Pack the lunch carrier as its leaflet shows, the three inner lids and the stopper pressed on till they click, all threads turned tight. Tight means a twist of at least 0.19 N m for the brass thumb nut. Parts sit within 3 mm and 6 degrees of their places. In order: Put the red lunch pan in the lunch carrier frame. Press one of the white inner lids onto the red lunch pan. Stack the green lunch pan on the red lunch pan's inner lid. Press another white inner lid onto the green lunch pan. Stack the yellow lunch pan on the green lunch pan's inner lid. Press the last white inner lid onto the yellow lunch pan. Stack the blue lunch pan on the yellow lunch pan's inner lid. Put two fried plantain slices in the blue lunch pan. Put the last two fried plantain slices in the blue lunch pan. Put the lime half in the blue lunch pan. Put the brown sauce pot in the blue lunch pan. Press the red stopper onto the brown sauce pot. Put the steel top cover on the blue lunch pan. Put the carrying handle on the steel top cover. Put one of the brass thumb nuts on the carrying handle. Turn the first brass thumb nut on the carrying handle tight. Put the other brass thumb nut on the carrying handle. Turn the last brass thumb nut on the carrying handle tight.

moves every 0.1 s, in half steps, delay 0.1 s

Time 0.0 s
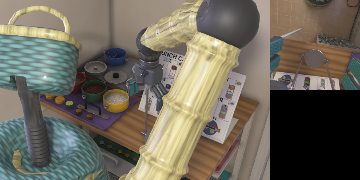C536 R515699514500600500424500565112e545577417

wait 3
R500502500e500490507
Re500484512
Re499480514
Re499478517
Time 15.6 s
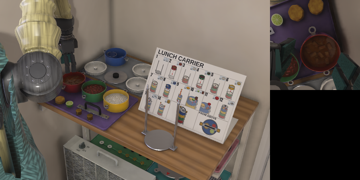C536 R427744638500600499465501594080e422577586

hold
hold
R500500500
R506508494500502500474
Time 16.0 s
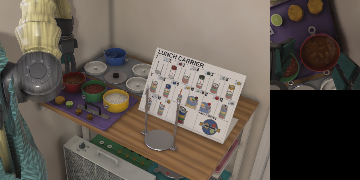C536 R427743638500600500465500594080e422577586

R515524486500506500500
R524542478500512500460
R531556474500514500460
R526558477500512500474
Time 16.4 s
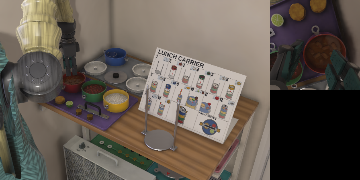C536 R431750634500600500471500596032e425582589

R515552486
R506548494502504499500
R501548497
R502538499500492500500
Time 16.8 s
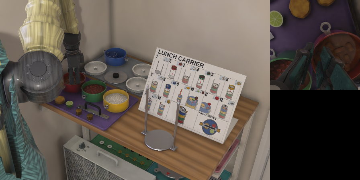C536 R434760632500600500475500597016e427588594

R508522502500478500500
R511508503500478500500
hold
hold
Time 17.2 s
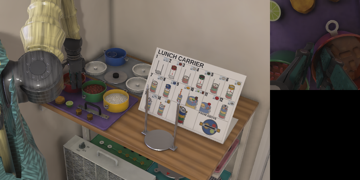C536 R436766632500600500465500594016e430593596

hold
R498500501500500500484
hold
hold
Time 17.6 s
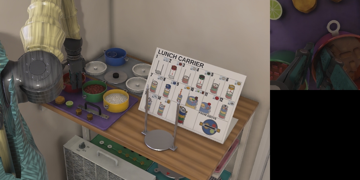C536 R436766632500600500464500593016e430593596

hold
hold
hold
R499476498
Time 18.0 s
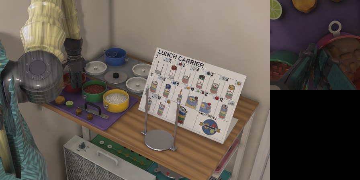C536 R436766632500600500464500593008e430593597

R501450497
R508420493503504501500
R519396481503510501500e518414445
R535384465503520501500e524402432
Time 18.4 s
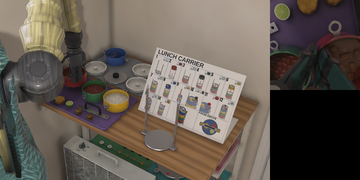C536 R437754631500600500466500594008e430585592

R550388451500528500500e526404426
R564396443500534500500e526410424
R570402437500538500500e526418419
R574408432500540500500e525424417
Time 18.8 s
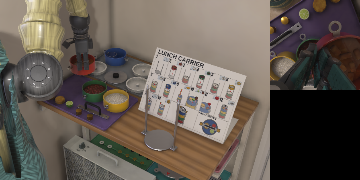C536 R448731620500600500487500599008e435565576

R578412428500542500500e521430418
R580418424502544499500e516436418
R582424423502546499500e512442418
R585428421502546499500
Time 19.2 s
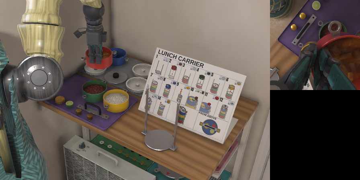C536 R465713605500600501519499598008e440549558

R587432420500546500500
R588436417499548498500
R591442418501550497500
R591448415501552497500
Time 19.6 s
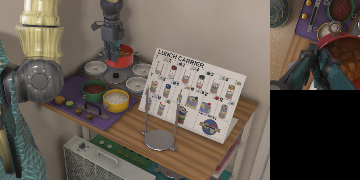C536 R486698585500600501556499583008e442537539

R595454413501552497500
R596466412501552497500
R598478411501552497500e524496478
R596500412499552498500e545504494
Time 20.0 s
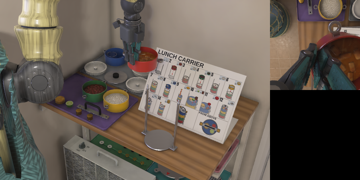C536 R506691566500600501583499555008e446534531

R589522419499548498500
R570548437498538497500
R549566457500526496500
R525562476500514496500
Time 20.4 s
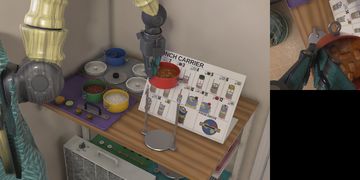C536 R520699553500600500595499531008e458537533

R510546489
R500524496501502497500
hold
hold
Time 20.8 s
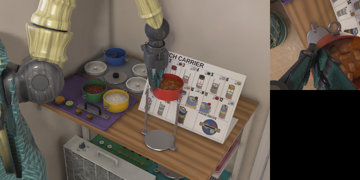C536 R523708551501600500596499527008e470541536

hold
hold
hold
R488500484499498498500
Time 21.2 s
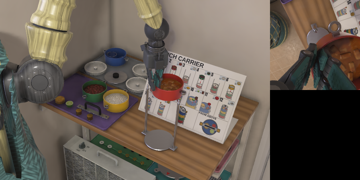C536 R523708551501600501596499527008e470541536

R477504469501496497500
R474510469502496499500
R481516476500496500500
R493524488
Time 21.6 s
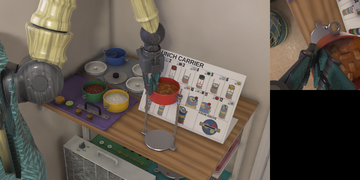C536 R518710545501600501595498530008e474541532

R496530498
R498526501
R499518498
R499514498
